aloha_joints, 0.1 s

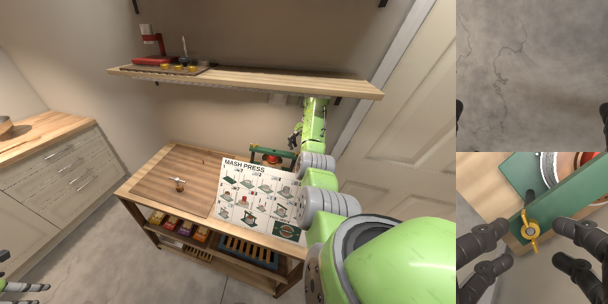R joints 38 73 -2 48 106 164 50, 570 -581 1086, 1 -1 -100, 95 30 1, 35, tips 19 -26 147, 18 25 147, -18 26 146, -18 -26 146. L joints 50 -4 60 67 135 142 138, 421 538 957, 27 7 -96, -49 -85 -19, 126, tips 18 74 147, 18 -74 147, -18 -74 147, -18 74 147. Torso joints 708. Base. Head -20 39. Camera 115 -30 1566, 73 -26 -63, -34 -94 0
[0.877, -0.067, 1.045, 1.172, 2.353, 2.478, 2.410, 1.00, 0.018, 0.074, 0.147, 0.018, -0.074, 0.147, -0.018, -0.074, 0.147, -0.018, 0.074, 0.147, 0.665, 1.275, -0.044, 0.846, 1.847, 2.859, 0.875, 0.28, 0.019, -0.026, 0.147, 0.018, 0.025, 0.147, -0.018, 0.026, 0.146, -0.018, -0.026, 0.146, 0.708, 0.000, 0.000, 0.000, -0.348, 0.681]

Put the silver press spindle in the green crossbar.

[0.877, -0.067, 1.045, 1.172, 2.353, 2.478, 2.410, 1.00, 0.018, 0.074, 0.147, 0.018, -0.074, 0.147, -0.018, -0.074, 0.147, -0.018, 0.074, 0.147, 0.655, 1.082, 0.212, 0.873, 1.821, 2.880, 0.813, 0.28, 0.019, -0.026, 0.147, 0.018, 0.026, 0.147, -0.018, 0.027, 0.146, -0.018, -0.026, 0.146, 0.708, 0.000, 0.000, 0.000, -0.351, 0.681]
